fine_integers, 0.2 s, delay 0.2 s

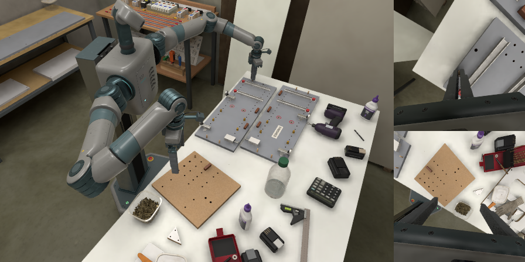R 423 -398 1165, 0 0 -100, 18 -98 0, 122. L 580 655 843, 1 0 -100, 50 -87 0, 6. Base. Camera 696 -1010 1971, -22 67 -71, 96 29 -2
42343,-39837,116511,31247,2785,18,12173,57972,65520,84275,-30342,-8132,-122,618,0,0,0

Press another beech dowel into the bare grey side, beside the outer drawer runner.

42446,-39786,116493,31249,2780,1,12173,57912,65514,83091,-30358,-8139,-84,0,1,-2,-1
